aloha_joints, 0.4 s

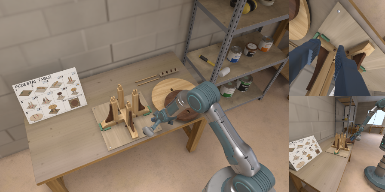R joints -11 53 106 15 -10 -30, 667 111 900, 50 5 -87, -38 91 -16, 36. Torso joints 315. Base. Camera -60 577 2247, 54 -29 -79, -45 -89 2
[-0.189, 0.927, 1.849, 0.264, -0.167, -0.515, 0.40, 0.315, 0.000, 0.000, 0.000]

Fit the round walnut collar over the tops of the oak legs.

[-0.204, 1.088, 1.978, 0.566, -0.762, -0.996, 0.40, 0.315, 0.000, 0.000, 0.000]
